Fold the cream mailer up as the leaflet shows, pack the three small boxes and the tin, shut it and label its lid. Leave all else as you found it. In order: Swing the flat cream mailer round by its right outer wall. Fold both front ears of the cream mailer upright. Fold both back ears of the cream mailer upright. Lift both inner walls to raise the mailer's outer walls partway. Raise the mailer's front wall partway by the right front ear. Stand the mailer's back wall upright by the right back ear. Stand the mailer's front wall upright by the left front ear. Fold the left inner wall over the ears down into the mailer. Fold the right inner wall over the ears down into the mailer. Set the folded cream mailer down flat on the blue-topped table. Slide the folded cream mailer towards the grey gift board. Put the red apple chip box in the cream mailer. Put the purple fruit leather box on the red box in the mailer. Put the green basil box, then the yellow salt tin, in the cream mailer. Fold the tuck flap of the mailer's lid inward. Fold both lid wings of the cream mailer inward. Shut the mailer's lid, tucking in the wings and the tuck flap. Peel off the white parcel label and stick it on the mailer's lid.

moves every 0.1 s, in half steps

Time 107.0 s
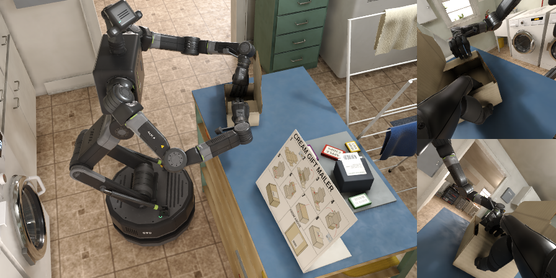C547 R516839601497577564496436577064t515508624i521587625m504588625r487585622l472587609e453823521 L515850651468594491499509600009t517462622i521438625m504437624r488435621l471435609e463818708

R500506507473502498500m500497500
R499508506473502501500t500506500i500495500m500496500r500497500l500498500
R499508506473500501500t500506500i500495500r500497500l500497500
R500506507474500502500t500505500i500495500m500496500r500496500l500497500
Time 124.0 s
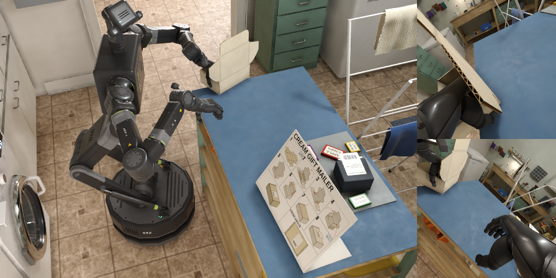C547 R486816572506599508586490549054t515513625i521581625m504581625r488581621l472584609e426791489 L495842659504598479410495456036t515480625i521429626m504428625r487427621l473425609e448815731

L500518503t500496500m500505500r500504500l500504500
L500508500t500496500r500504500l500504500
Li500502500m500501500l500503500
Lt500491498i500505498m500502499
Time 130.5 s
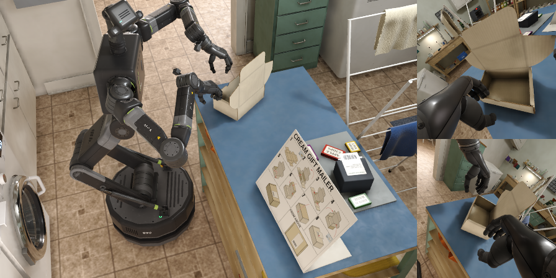C547 R486818606502599511575491566037t516523624i521574625m504577625r488577622l472579609e454799509 L500817656505599487401507510044t515483624i521424625m504424625r487423622l472422610e452779737

R544522603504480502500t499493501 L470490619508556494500e352506603
R559526586504480502500 L471490613508552494500
R562526571503482500500 L474492601508548494500
R547520545502488499500 L482494572505536494500
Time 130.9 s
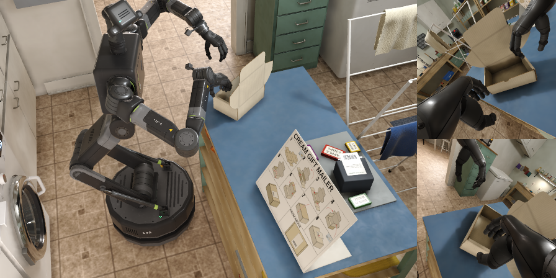C547 R498823624499599512565491575044t515517624i521576625m504576625r488577622l472579609e466804525 L495815679506599491411509544044t515483624i521424625m504424625r487423622l472422610e424780755

R523508517 L493494533
hold
R501498494 L498498494501500502500
hold
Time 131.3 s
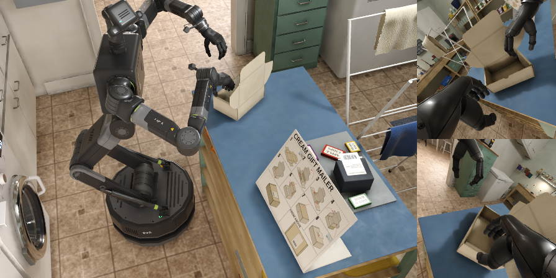C547 R500824625500599513565490576044t515517624i521576625m504576625r488577622l472579609e467804528 L494815681506599491413510548044t515483624i521424625m504424625r487423622l472422610e419780756

R499502498t500502500i500498500m500498501r500498500l500498500
R499522498503502500500t500505499m500499500
R499546496504502502500t500503500m500499500l500497500
R500564493505500506500m500499500r500496500l500496500
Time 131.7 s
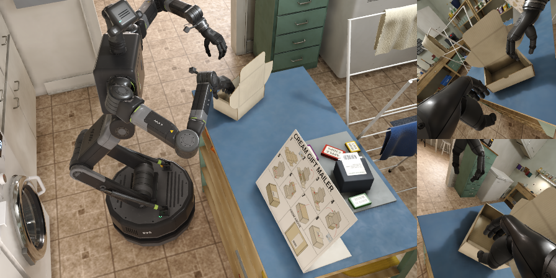C547 R500830625499599514565490575039t515521624i521574625m504575625r488575622l472577609e465807527 L494815682506599491413510548044t515483624i521424625m504424625r487423622l472422610e419780756

R501568494505500506500t501508499i500495499m500497500r500494500l500494500
R499562496505500506500t500501500i500498500m500498500r500498500l500497500
R499554498504500505500t500504500i500495500m500495500r500495500l500495500 L499498498
R500538497t499502500i500496500m500495500
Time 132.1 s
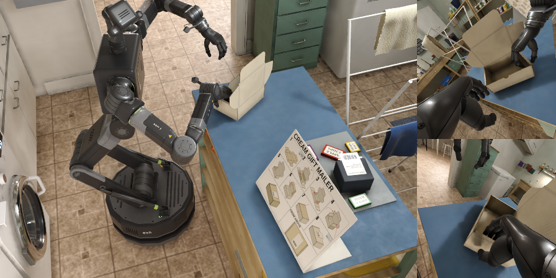C547 R500843625494598517565491575032t515524624i521570625m504571625r488570622l472571609e461815525 L494815681506599491413510548044t515483624i521424625m504424625r487423622l472422610e419780756

R499524498t500506500i500493500m500493500r500493500l500494500
Rt500510500i500490500m500490500r500490500l500490500
R499502498t500510500i500489500m500489500r500495500l500495500
Rt500504499i500498499m500498499r500496500l501496500
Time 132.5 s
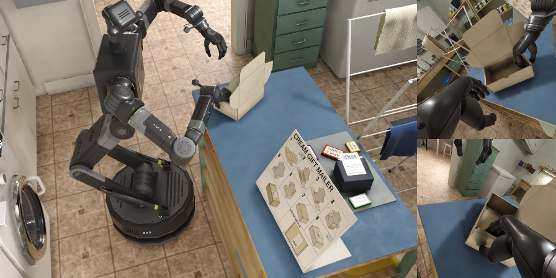C547 R500845624494598517565491575011t515534624i521559625m504560625r488561622l472563609e460816525 L494815681506599491413510548044t515483624i521424625m504424625r487423622l472422610e419780756

Rt501512496i500494498m500497498r500496500l501496500
Rt502522492i500489496m500494498r500494500l500494500
Rt503525490i500486496m500492498
Ri499486495r500495498l500497500
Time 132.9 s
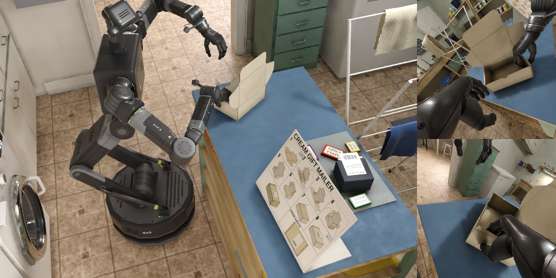C547 R500845624494598517565490575004t516539623i521558625m504558624r488558622l472558609e460816525 L494815681506599491413510548044t515483624i521424625m504424625r487423622l472422610e419780756

R499498496m500494497r500494498
R505498486502492499500t502522490i499486494
R510498474502484499500m500494498r501496498
R515498463500478500500t501521491i500486495m500495498l500499500
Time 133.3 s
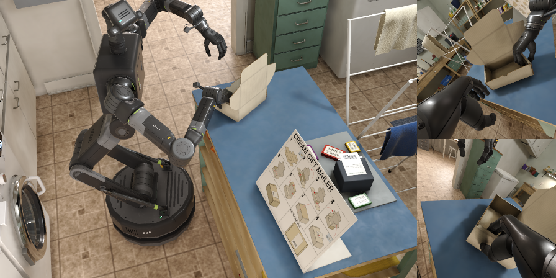C547 R501845621494598517560490580004t516539623i521558625m504557624r488556622l473557609e460815523 L494815681506599491413510548044t515483624i521424625m504424625r487423622l472422610e419780756

R518498458500472500500
R522498453500468500500t500519492i499487495r500498499
R526498452500466500500t500517493i499488495m501496498r500499500l500499500
R527498454500466500500t500515494m501497499
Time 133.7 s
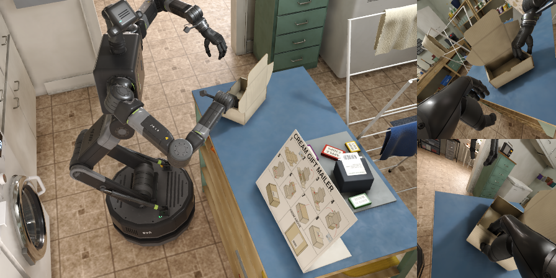C547 R505845613490598516543490590004t516539623i520558625m504557624r488556621l473556609e459813520 L494815681506599491413510548044t515483624i521424625m504424625r487423622l472422610e419780756

R530498454500464500500i500489496
R530498457500464500500t499514495
R530498460500464500500
R528498464500466500500
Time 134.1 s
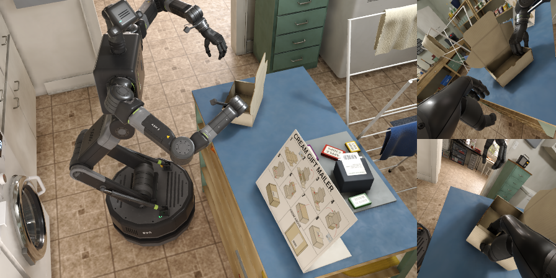C547 R512845603486598513516490598004t516539623i521559625m504557625r488556621l473555609e461811522 L494815681506599491413510548044t515483624i521424625m504424625r487423622l472422610e419780756

R527498466500468500500
R525498473500474500500t499513495
R519498478499478498500t499510496i500492497m500498499
R509498488t500503499i500497499m500499500r500499500
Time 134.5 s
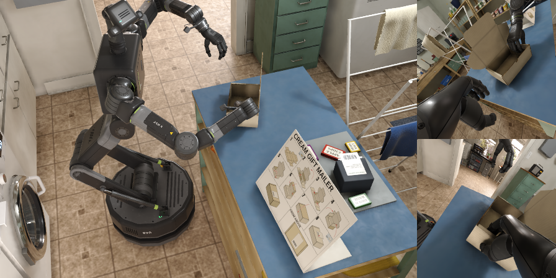C547 R517845598484598510499490599005t516538623i521559625m504557625r488556621l473555609e465810527 L495815681506599491413510548044t515483624i521424625m504424625r487423622l472422610e419780756

Rt500499500i500501500m500501500r500501500l500501500
R499498498500498500500t500499500m500502500r500502500l500502500
Rt500499500i500502500m500502500r500503500l500503500e502492499
R497498500500500500500t500498500i500502500m500503500r500503500l500503500
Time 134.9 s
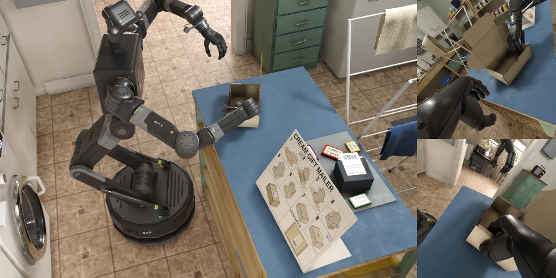C547 R517845598484598510498490599009t517536624i521561625m504559625r488558622l473558609e465809527 L494815681506599491413510548044t515483624i521424625m504424625r487423622l472422610e419780756

Rt499493500i500506500m500506500r500507500l500507500
Rt499487501i500511500m500511501r500512500l500511500
Ri500509500r500512500
Rl500509500
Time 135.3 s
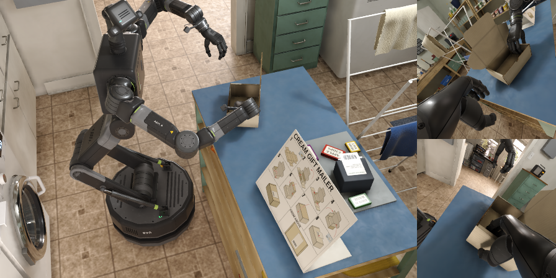C547 R517845598484598510498490599029t516526624i521570625m504569625r488568622l473567609e465808527 L495815681506599491413510548044t515483624i521424625m504424625r487423622l472422610e419780756

Rt499497500l500506500
Rm500501500
hold
Rt500499500
R499496498t500497500i500502500m500502500r500502500l500503500
R499488498t500494500i500505500m500505500r500505500l500506500
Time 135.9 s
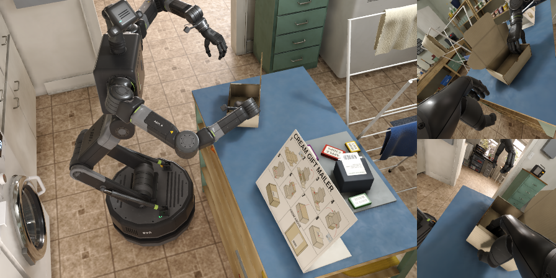C547 R517845598484598510498490599034t515522624i521572625m504571626r488572622l473574609e465808527 L495815681506599491413510548044t515483624i521424625m504424625r487423622l472422610e419780756

R499476498t500495500
R496456498499500496500
R496440498500500493500
R496428498501500492500
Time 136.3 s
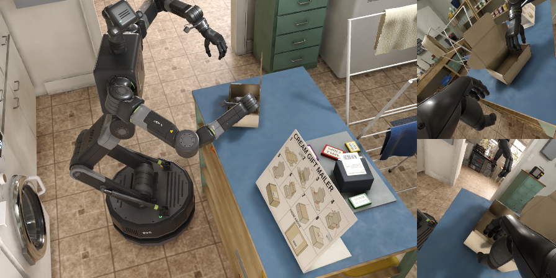C547 R517837598486599509498490600044t515518624i521576625m504576626r488577622l473579609e466805526 L494815681506599491413510548044t515483624i521424625m504424625r487423622l472422610e419780756

R495424496501504492500
R484430489500520493500
R471440479499540496500
R458450464500556497500e445478419
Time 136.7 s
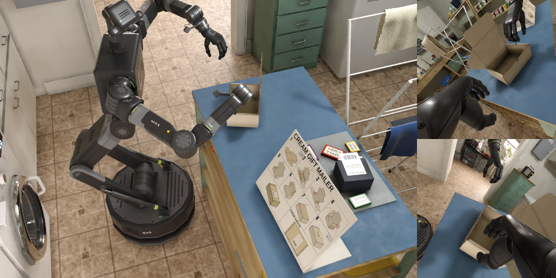C547 R515823596493599510511491599044t515518624i521576625m504576626r488577622l473579609e463801519 L495815682506599491413510548044t515483624i521424625m504424625r487423622l472422610e419780756

R447460455499562498500e433472413
R443470445499564498500
R439480441499566498500
R438486439499564498500
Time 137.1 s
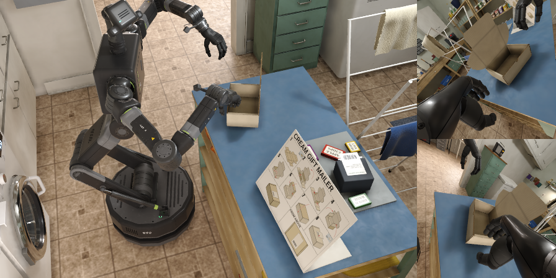C547 R504817586500599511554491584044t515518624i521576625m504576626r488577622l473579609e447795501 L494815681506599491413510548044t515483624i521424625m504424625r487423622l472422610e419780756

R438490439499564498500
R443492445499558498500
R452492454500550500500
R471494472500530500500
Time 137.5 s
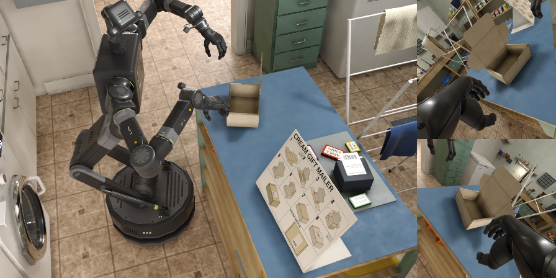C547 R493816576505599509581490558044t515518624i521576625m504576626r488577622l473579609e430790491 L494815681506599491413510548044t515483624i521424625m504424625r487423622l472422610e419780756

hold
hold
hold
hold
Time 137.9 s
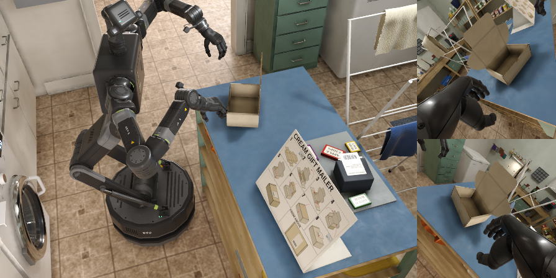C547 R491815573506599509585490551044t515518624i521576625m504576626r488577622l473579609e429789490 L494815681506599491413510548044t515483624i521424625m504424625r487423622l472422610e419780756

R499496498
R499488498e501496502 L499488498e502500499
R499472498e501490504 L497472500e502496499
R498456501e503482508 L498456501e502486496
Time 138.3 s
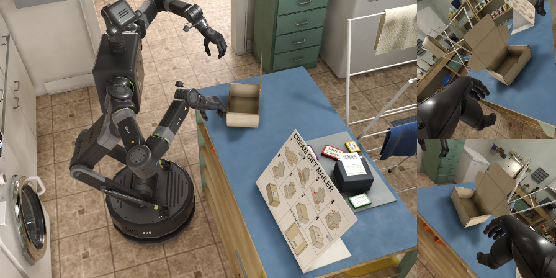C547 R491814573506599509585490551044t515518624i521576625m504576626r488577622l473579609e429789491 L494814681506599491413510548044t515483624i521424625m504424625r487423622l472422610e419780756

R498446501e505474509 L500446500e502478496
R500446500e505470509 L500446500e504474495
R502446499e503468508 L500446500e504472495
R500452500e502468506 L500452500e502470496
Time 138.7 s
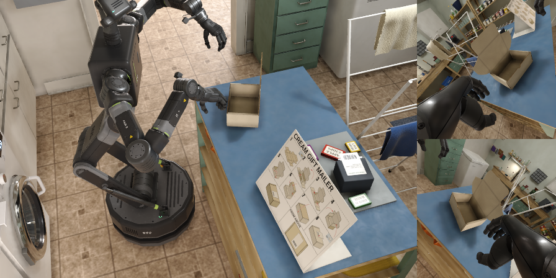C547 R491801573506599509585490551044t515518624i521576625m504576626r488577622l473579609e430783492 L494801681506599491413510548044t515483624i521424625m504424625r487423622l472422610e420775755

R500458500e501468504 L500458500e502472496
R500464500e501472504 L500462500e502476496
R500462500e502476506 L502462499e504482495
R500470500e499478506 L500470500e504484495
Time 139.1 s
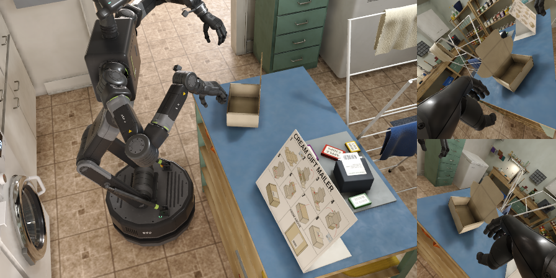C547 R491793573506599509585491551044t515518624i521576625m504576626r488577622l473579609e430777493 L494793681506599491413510548044t515483624i521424625m504424625r487423622l472422610e421770754

R502482499e498486504 L500484500e501492494
Re500498503 Le499502496
hold
hold
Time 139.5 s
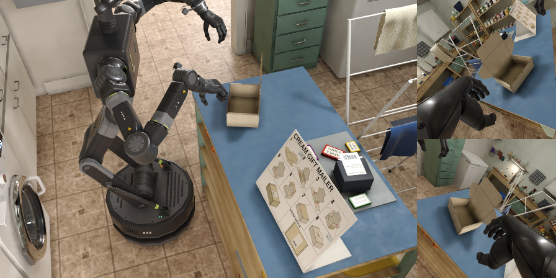C547 R491792573506599509585491551044t515518624i521576625m504576626r488577622l473579609e430775494 L494792681506599491413510548044t515483624i521424625m504424625r487423622l472422610e421769754

hold
hold
B500498499
B503491493
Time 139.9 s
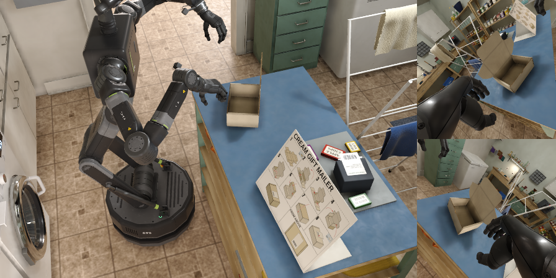C547 R491791573506599509585491551044t515518624i521576625m504576626r488577622l473579609e430775494 L494792681506599491413510548044t515483624i521424625m504424625r487423622l472422610e421769753

B506478484
B509466475
B511456468
B512447462
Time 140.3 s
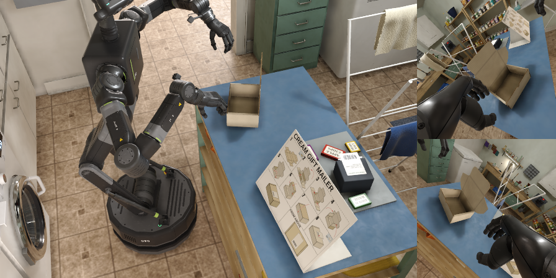C547 R491791549507599508589491544044t515518624i521576625m504576626r488577622l473579609e423775478 L503791657505599490417510555044t515483624i521424625m504424625r487423622l472422610e434769738

B513443460
R497498502 B514442458
R496498505500500500500 B513445460
B511450464
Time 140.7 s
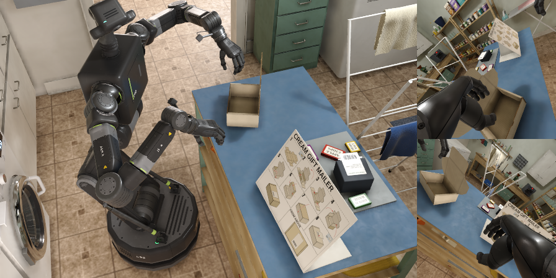C547 R487792513507599508594491533044t515518624i521576625m504576626r488577622l473579609e413775451 L512792618504599490424509564044t515483624i521424625m504424625r487423622l472422610e453769708

B510459470
B507470478
B504482487
B503492494
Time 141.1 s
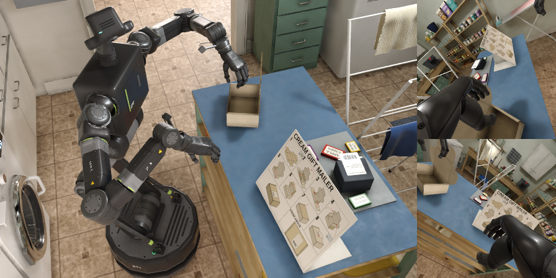C547 R483792496508599508596490527044t515518624i521576625m504576626r488577622l473579609e404776436 L514791599504599490428509569044t515483624i521424625m504424625r487423622l472422610e461769690

B508493492
B517485484
B527474474
B535465466
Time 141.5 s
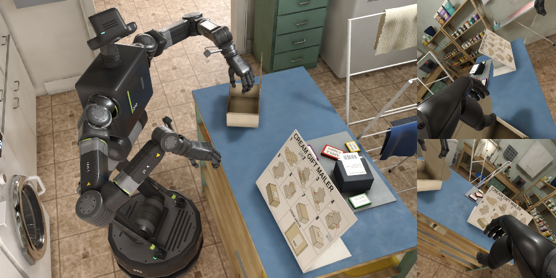C547 R485791485508599506597491522044t515518624i521576625m504576626r488577622l473579609e403775429 L522791586503599489432511572044t515483624i521424625m504424625r487423622l472422610e472769679

B541459460
B544456457
B543456458
R496494508 B539459461
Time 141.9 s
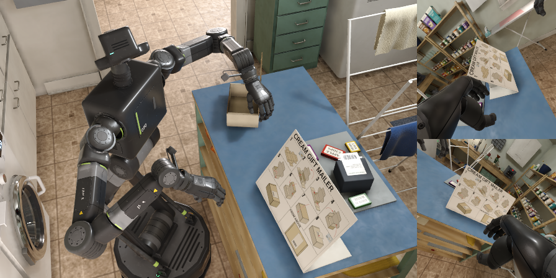C547 R487792449509599506599491510044t515518624i521576625m504576626r488577622l473579609e398775407 L536792545502599490441509581044t515483624i521424625m504424625r487423622l472422610e497769647

B535464465
B528472472
B520481481
B510491490
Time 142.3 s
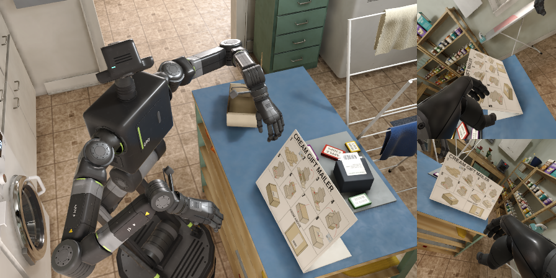C547 R485792429509599505600491502044t515518624i521576625m504576626r488577622l473579609e393775392 L541791522501599490448509585044t515483624i521424625m504424625r487423622l472422610e512769623

hold
hold
hold
hold
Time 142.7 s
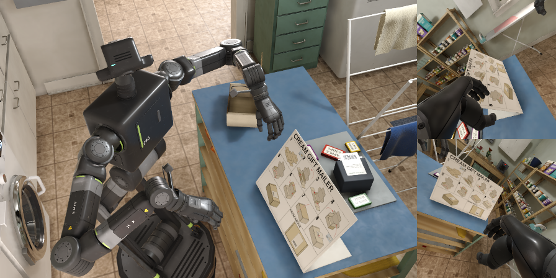C547 R485791431509599504600491502044t515518624i521576625m504576626r488577622l473579609e393775392 L541791524501599489448510585044t515483624i521424625m504424625r487423622l472422610e513769622

hold
hold
hold
hold
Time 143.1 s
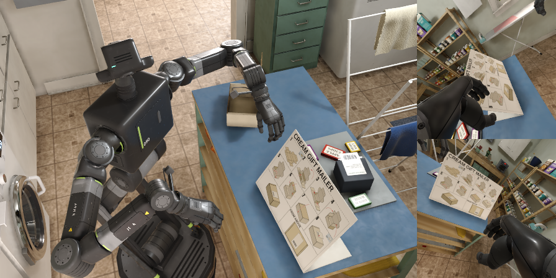C547 R485792430509599505600491502044t515518624i521576625m504576626r488577622l473579609e393775392 L542791522501599489448510585044t515483624i521424625m504424625r487423622l472422610e513769622

hold
Lt500501500i500499500
Lt500505501i499493501m500507497r500503499
Lt500515502i497483502m501524482r501520490l502510498
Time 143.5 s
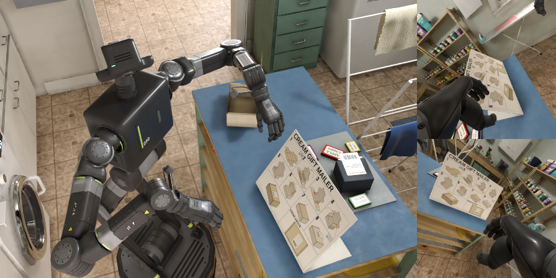C547 R485791430509599505600491502044t515518624i521576625m504576626r488577622l473579609e393775392 L541791523501599489448510585046t515485625i520420626m504428623r487425621l472422610e513769622

Lt501523500i496478500m501529466r502535470l505529487
Lt501524498i496480498m502524455r502532452l507538465
Li497487496m501511470r502517459l504527455
Lt500508498i498493498m501503484r501503475l502510465
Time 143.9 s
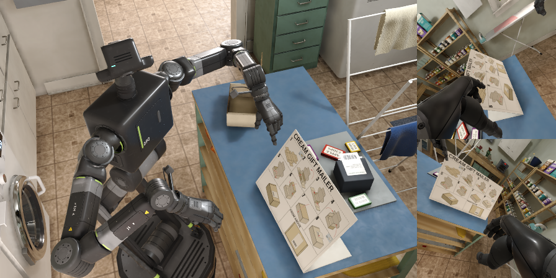C547 R485791430509599505600491502044t515518624i521576625m504576626r488577622l473579609e393775392 L541791523501599489448510585069t515511623i516397624m506457578r490461572l479462570e513769622

Lm500500495l500501486
Lr500499496l500500495
Lm500500498r500500498
Lr500500499
L500498497r500500499
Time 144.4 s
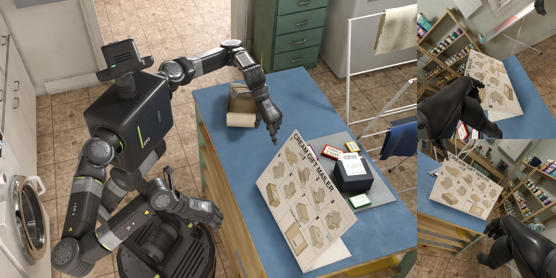C547 R485791430509599505600491502044t515518624i521576625m504576626r488577622l473579609e393775392 L541791523501599489448510585071t515512623i515395624m506457574r490460566l478461560e513769622

L502496496500498500500e503486500
L505496496500496500500e503476500
L508494497500492500500e502470503
L508494497500492500500e502468503
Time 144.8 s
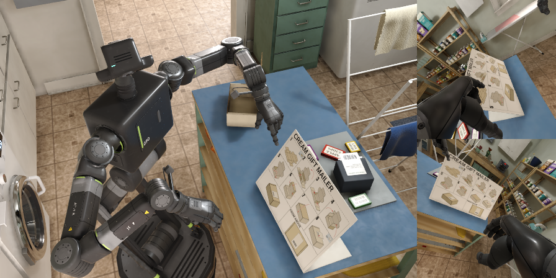C547 R485791430509599505600491502044t515518624i521576625m504576626r488577622l473579609e393775392 L542791522501599489445510583071t515512623i515395624m506457574r490460566l478461560e514765622

L510494500500490500500e501464502
L512494503498488501500e498464507
L515494506498488501500e496464508
L517494509498488501500e496468508
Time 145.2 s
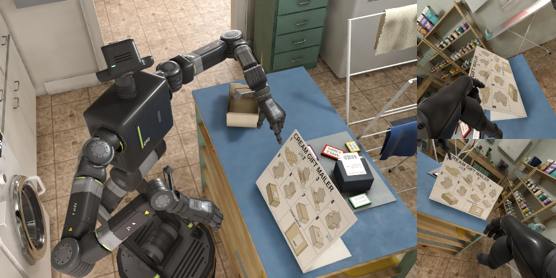C547 R485792430509599505600491502044t515518624i521576625m504576626r488577622l473579609e393776392 L545790522501599489440510579071t515512623i515395624m506457574r490460566l478461560e514758623

Re500494500 L517492509497486500500e493468508
L514496512497486500500e490472507
L513496513497488500500e490480507
L511494511498492501500e492480506
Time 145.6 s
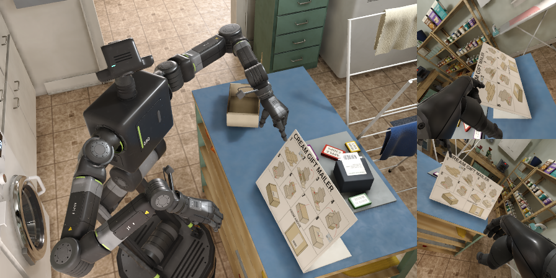C547 R485792430509599505600491502044t515518624i521576625m504576626r488577622l473579609e392775392 L548789524502599487432511573071t515512623i515395624m506457574r490460566l478461560e512753624

L509496508498494501500
hold
hold
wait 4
L499498498
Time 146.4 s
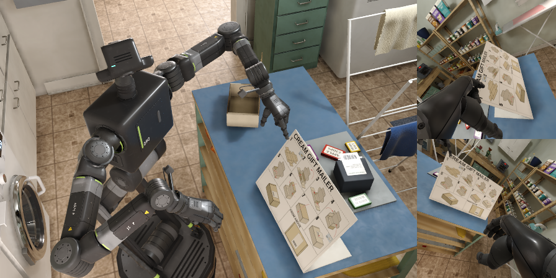C547 R485791430509599505600491502044t515518624i521576625m504576626r488577622l473579609e393775392 L550789525502599487430511571071t515512623i515395624m506457574r490460566l478461560e511751625

hold
hold
hold
L538486516496468501500t500492501i500503501
L577478531492436503500t500491501i500509501
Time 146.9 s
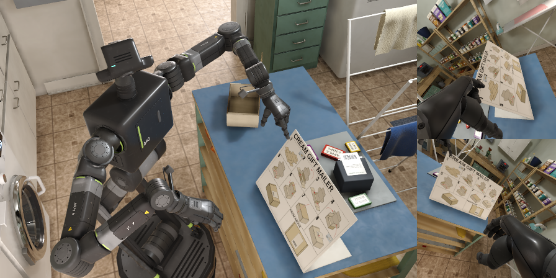C547 R485791430509599505600491502044t515518624i521576625m504576626r488577622l473579609e393775392 L552788526503599486425511565070t515511623i515395624m506457574r490460566l478461560e512751625

L600482539488420504500t500492501i500511501
L602498538488420504500t500494500i500507500e520488474
L603516539490420503500t500494500i500505500
L602532538490420503500t500491501i500508501m500500499l501500499
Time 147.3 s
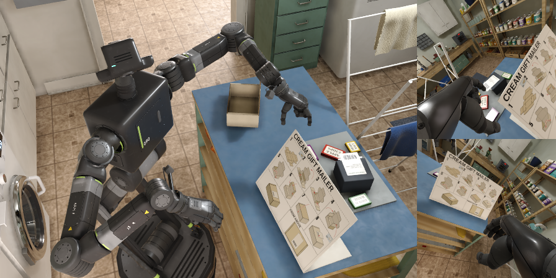C547 R485791430509599505600491502044t515518624i521576625m504576626r488577622l473579609e393775392 L574787534508598481402511514054t516500624i515406625m506457574r490460566l478461560e515749620

L596554537490424503500t500498500i500503500m500499500
L595568535488428501500
L592576535490432500500m500500501
L590578535491432502500
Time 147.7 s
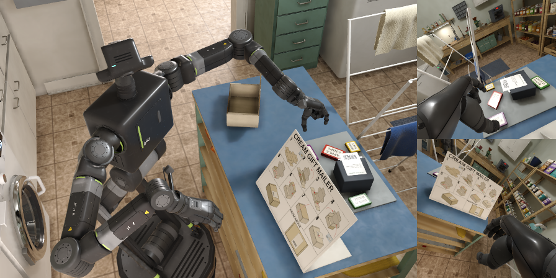C547 R485791430509599505600491502044t515518624i521576625m504576626r488577622l473579609e393775392 L594800540516596479407508463050t516498624i515409625m506456574r490460566l479461560e522753610

L590576535491432502500e538522425
L591578533490432500500
L580582529492440499500
L567592524493450500500
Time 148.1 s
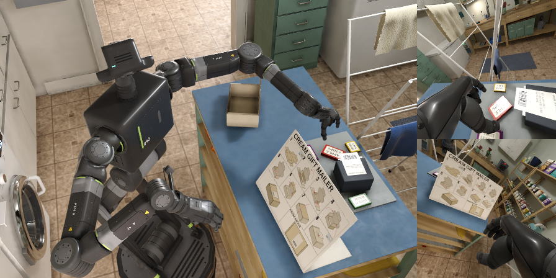C547 R485792430509599505600491502044t515518624i521576625m504576626r488577622l473579609e393775392 L612817547523596482433502426050t516498624i515409625m506456575r490460566l479461560e530759593

L545592519494464499500
L527584512497478500500
L510554507499490498500
hold
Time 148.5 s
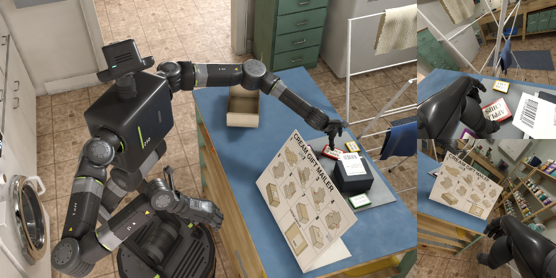C547 R485791430509599505600491502044t515518624i521576625m504576626r488577622l473579609e392775392 L620832549526595484447500415050t516498624i515409625m506457575r490460566l479461560e531768582

hold
hold
hold
L499522498500498500500e502506483
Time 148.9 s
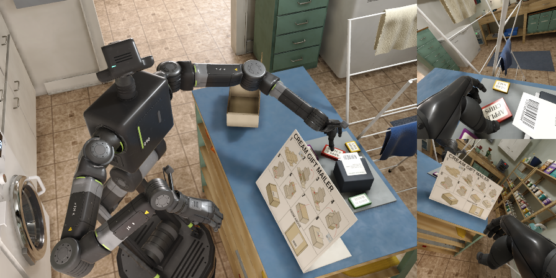C547 R485791430509599505600491502044t515518624i521576625m504576626r488577622l473579609e392775392 L620833550527595484448500415050t516498624i515409625m506457575r490460566l479461560e531769582

L497546500500496500500
L496562498500496500500
L497562500500496500500
L497554500
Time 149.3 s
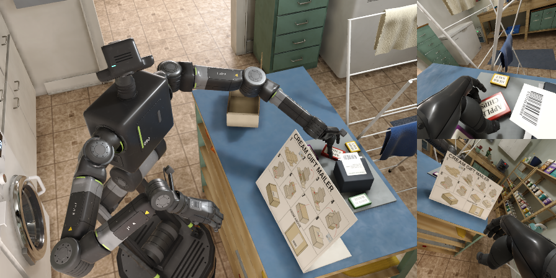C547 R485792430509599505600491502044t515518624i521576625m504576626r488577622l473579609e392775392 L619845549527595484450500413050t516498624i515409625m506457575r490460566l479461560e531774576

L497542502t500497500i500504500
L497522502t500494500i500506500
L498506501i500507500
Lt500494500i500506500
